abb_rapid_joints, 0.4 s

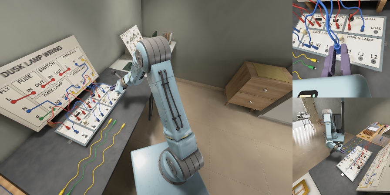R joints -13 37 -2 109 78 62 22, 582 260 165, 22 85 -48, 97 -25 0, 12. Torso joints 493. Base. Camera 15 165 677, 63 -17 -76, -26 -97 0
MoveAbsJ [-12.6,37.3,-1.7,108.9,77.6,62.3,22.5], vmax, fine, tool0;
g_MoveTo 11.6;
Set_torso [493.5];
Set_base [0.0,0.0,0.0];

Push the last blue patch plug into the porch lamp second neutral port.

MoveAbsJ [-6.7,51.2,4.2,103.0,74.7,73.0,6.9], vmax, fine, tool0;
g_MoveTo 0.3;
Set_base [-0.2,-0.1,0.0];
